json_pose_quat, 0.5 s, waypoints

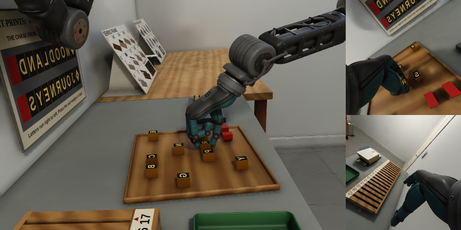R 531 -331 1217, 0 0 -100, 100 0 0, 96, tips 15 -12 123, 21 106 124, 4 106 125, -13 107 122. L 278 -27 910, -1 0 -100, -11 99 0, 11, tips 15 -28 125, 15 -64 126, 6 -43 74, -10 -40 66. Camera 894 -45 1213, -93 -8 -35, -5 100 -8
{"right": {"position": [0.531, -0.331, 1.217], "rotation": [0.000, 0.707, 0.707, 0.000], "gripper": 0.096, "thumb": [0.015, -0.012, 0.123], "index": [0.021, 0.106, 0.124], "middle": [0.004, 0.106, 0.125], "ring": [-0.013, 0.107, 0.122]}, "left": {"position": [0.278, -0.027, 0.910], "rotation": [0.003, 0.057, -0.998, -0.002], "gripper": 0.011, "thumb": [0.015, -0.028, 0.125], "index": [0.015, -0.064, 0.126], "middle": [0.006, -0.043, 0.074], "ring": [-0.010, -0.040, 0.066]}}

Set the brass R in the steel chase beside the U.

{"left": {"position": [0.277, -0.027, 0.923], "gripper": 0.000, "thumb": [0.018, -0.051, 0.116], "index": [0.020, -0.042, 0.117], "middle": [0.006, -0.043, 0.069], "ring": [-0.010, -0.040, 0.060]}}
